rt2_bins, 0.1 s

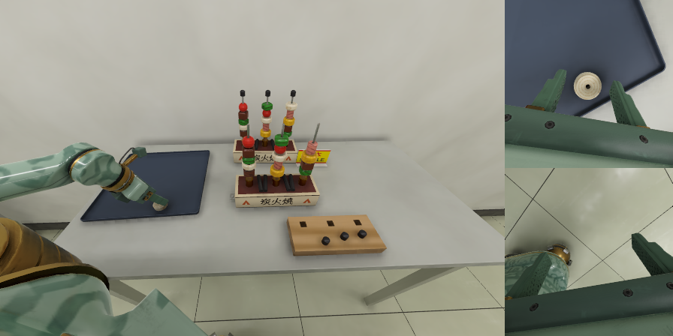R 368 -434 598, 0 0 -100, 0 -100 0, 110. L 325 472 851, 39 -5 -92, -11 -99 1, 60. Base. Head 30 42. Camera 183 42 1276, 64 37 -67, 50 -87 0

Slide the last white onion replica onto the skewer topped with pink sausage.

0 128 128 128 128 128 128 0 128 127 123 128 128 128 115 128 128 128 128 128
